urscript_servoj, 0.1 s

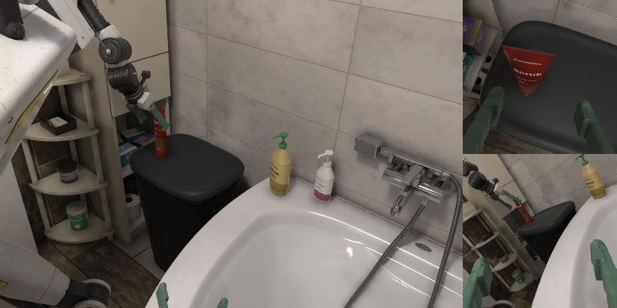R joints 57 46 -62 94 -29 39 -135, 430 -80 163, -1 100 -7, 93 -2 -37, 124. L joints 62 112 -84 130 -19 -42 -30, 284 685 198, 29 42 -86, 82 -57 0, 91. Torso joints 319. Camera 451 -680 892, 7 85 -52, 100 -7 3
servoj([0.9973, 0.8004, -1.0783, 1.6378, -0.5062, 0.6789, -2.3554]) # right
rq_move(0) # right
servoj([1.0857, 1.9513, -1.4636, 2.2718, -0.3310, -0.7310, -0.5250]) # left
rq_move(69) # left
set_torso([0.319])

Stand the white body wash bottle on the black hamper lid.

servoj([1.0810, 1.8195, -1.4015, 2.2765, -0.4064, -0.8531, -0.5102]) # left
